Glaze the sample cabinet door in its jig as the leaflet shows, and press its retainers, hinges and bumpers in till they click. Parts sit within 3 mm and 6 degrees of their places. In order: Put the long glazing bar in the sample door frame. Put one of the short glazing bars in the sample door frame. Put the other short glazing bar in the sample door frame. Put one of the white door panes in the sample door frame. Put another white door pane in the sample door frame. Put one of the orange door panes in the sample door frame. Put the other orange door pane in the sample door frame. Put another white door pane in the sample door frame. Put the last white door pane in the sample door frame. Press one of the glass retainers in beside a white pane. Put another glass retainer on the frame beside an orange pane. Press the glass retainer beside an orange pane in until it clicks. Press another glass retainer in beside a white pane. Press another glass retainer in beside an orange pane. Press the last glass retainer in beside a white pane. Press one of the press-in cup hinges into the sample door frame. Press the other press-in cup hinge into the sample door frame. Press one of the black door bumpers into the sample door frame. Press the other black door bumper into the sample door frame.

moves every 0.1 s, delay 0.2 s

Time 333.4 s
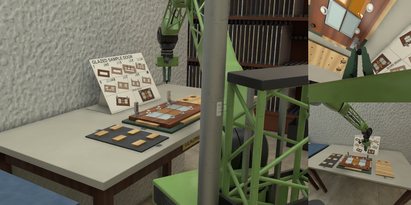C514 R515591706500600501402500480013e537467610

hold
hold
hold
hold
R500495495
R500491489
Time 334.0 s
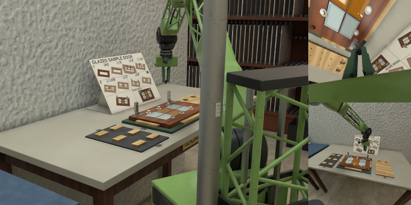C514 R515591705500600500402500480013e536467609

R501493477500499500500
R501500466500498500500
R501506458500497500500
R501509454499496500500
R501513454499495500500
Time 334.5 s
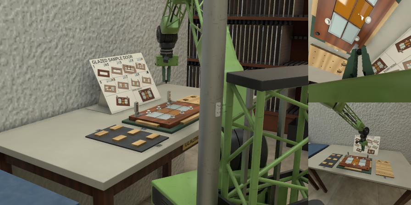C514 R515589696500600501402500479013e537461602

R501514454500495500500
R501515454500496500500
R501516454499496500500
R501516455499495500500
R501517455499495500500
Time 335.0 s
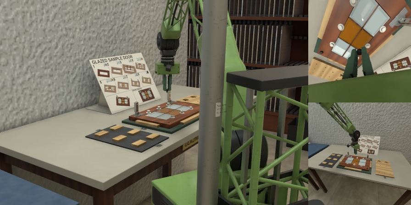C514 R515596671500600501404500471013e537452590

R501518455499496500500
R501519456500496500500
R501519456500496500500
R501519457499496500500
R501518463499496500500
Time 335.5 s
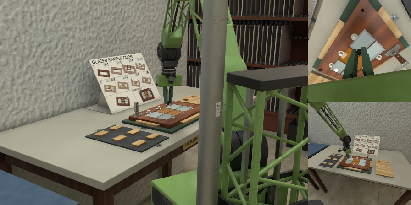C514 R516606646500600501407500463013e536448583

R501515471
R501512479500498500500
R501509485
R500506492
R500504496
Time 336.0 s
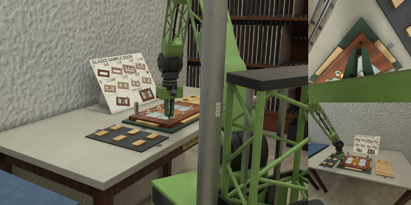C514 R516615628500600501409500458013e533447581

hold
hold
hold
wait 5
R499502500
R499503500
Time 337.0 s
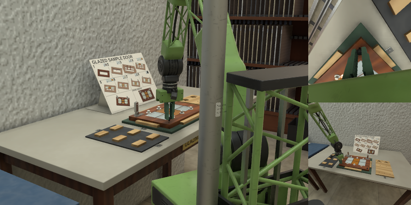C514 R516617626500600501410500457013e532448581

R500504500
R500505500
R500505500
R500505500
R500504500
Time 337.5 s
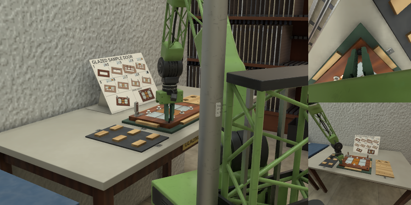C514 R516619626500600500410500457013e532449583

R500504500
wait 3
R500502500
R500504500
R500506500
R500507500
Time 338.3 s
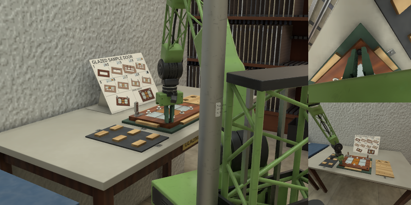C514 R516620626499600501410500457013e531450585

R500507500
R500508500
hold
hold
R500505500
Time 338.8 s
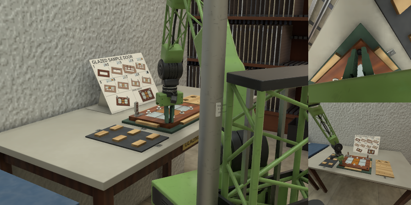C514 R516621626499600501410500457013e531450585

R500502500
R500500500
R500498500
hold
hold
R500500500
hold
hold
hold
R500500500500500500512
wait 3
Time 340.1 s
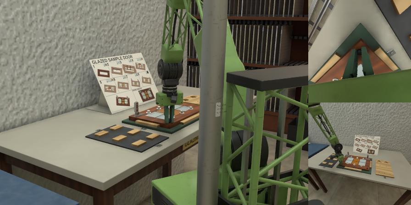C514 R516621626499600501410500457014e531450585

hold
hold
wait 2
R501493499
R501485498500500500540
R503475495500500500540
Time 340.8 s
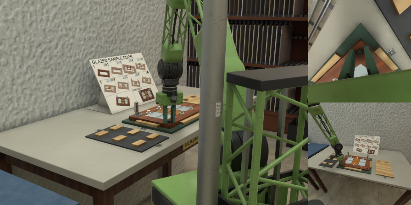C514 R516620626500600500410500457025e531450585

R505469491500500500540
R508463486500500500540
R509461483500500500540
R510461481500500500538
R511461479
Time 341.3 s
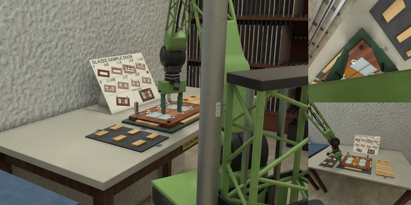C514 R519604621500600501410500457073e537441570

R511462478
R511464478
R510469480
R509475484
R507483488
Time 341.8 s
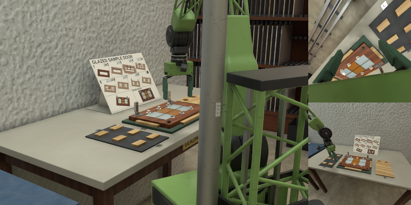C514 R525583609499600501410500457104e546430543

R505489491
R503495494
R502499497
hold
hold
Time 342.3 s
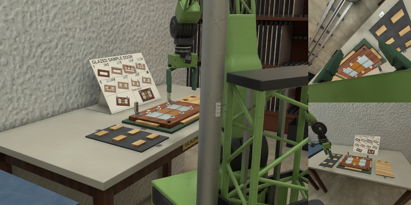C514 R528576604499600501410500457104e551426531

hold
R500500500
hold
hold
hold
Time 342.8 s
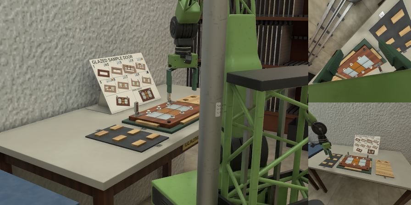C514 R528577604500600501410500457104e551426531

hold
hold
hold
hold
hold
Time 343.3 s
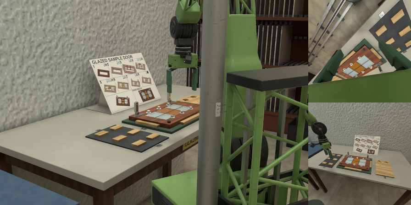C514 R528577604500600501410500457104e551426531

done
